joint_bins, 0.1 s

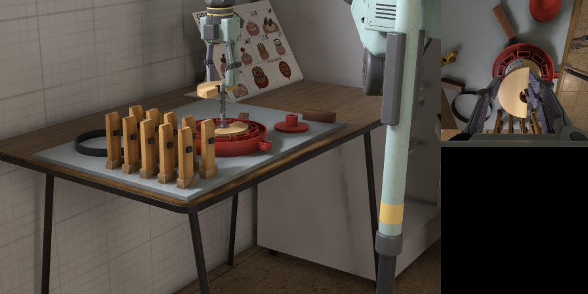R joints 46 113 -79 110 -64 93 145, 650 101 171, -1 -1 -100, -98 -19 1, 53. Torso joints 570. Camera -679 1269 554, 72 -63 -30, -66 -75 -1

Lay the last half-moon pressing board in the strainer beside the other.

127 123 122 132 121 124 131 93 128
